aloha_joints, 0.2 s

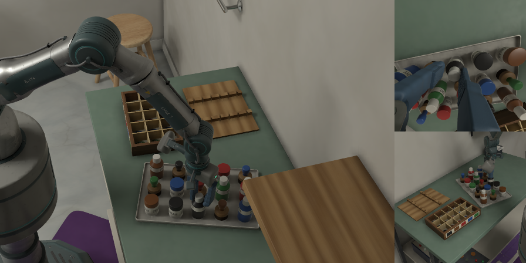R joints 43 50 92 0 38 -66, 472 -406 89, 0 0 -100, -40 92 0, 34. Torso joints 277. Base. Camera -156 -1238 1432, 42 56 -72, 82 -57 4
[0.743, 0.876, 1.610, -0.005, 0.655, -1.149, 0.38, 0.277, 0.000, 0.000, 0.000]

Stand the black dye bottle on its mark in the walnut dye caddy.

[0.740, 0.871, 1.619, -0.011, 0.646, -1.142, 0.22, 0.277, 0.000, 0.000, 0.000]
